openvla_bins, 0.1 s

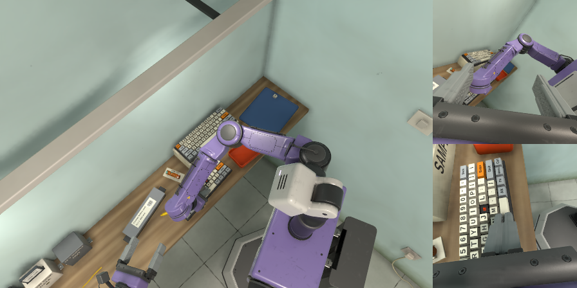R -42 200 1383, 48 -17 86, 76 57 -31, 3. L -202 297 966, 34 -77 53, 86 4 -50, 94. Base. Camera 1376, -3 -45 -89

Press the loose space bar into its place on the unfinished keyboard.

128 128 128 128 128 128 0 128 128 128 128 128 128 255 128 128 128
